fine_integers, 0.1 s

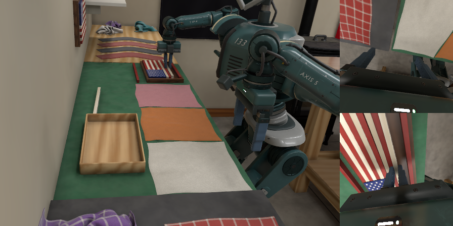R 250 -504 40, -2 0 -100, -100 -3 2, 11. L 219 420 172, 0 0 -100, 0 -100 0, 110. Base. Camera 538 1061 535, -18 -89 -43, -98 16 8
25045,-50384,4035,22415,-21827,-164,1068,21902,42032,17236,31380,-7,64,11000,0,0,0

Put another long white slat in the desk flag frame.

25138,-50349,3936,22402,-21842,-157,1568,21903,42034,17235,31379,-8,63,11000,1,0,0
